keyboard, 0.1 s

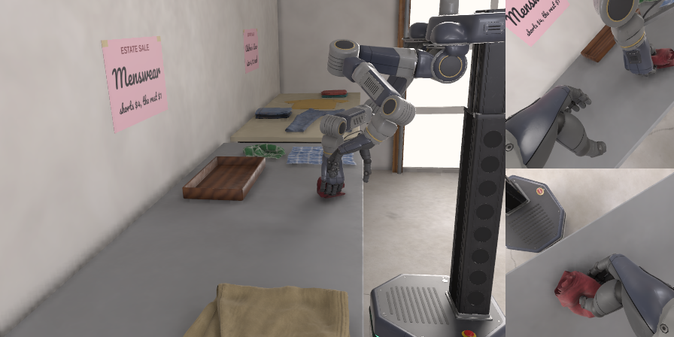R 252 548 1521, -10 70 70, 10 71 -70, 25, tips 15 27 124, 21 67 125, 4 67 125, -12 67 122, -27 69 109. L 261 425 1253, -7 100 4, 86 8 -50, 76, tips 15 -1 124, 21 -93 126, 4 -92 125, -13 -92 122, -27 -91 109. Base. Camera 1357, -2 30 95, 100 5 0

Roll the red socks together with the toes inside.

R> d1 s1 k3 z7 middle 0 1 0 little 0 1 0 L> x1
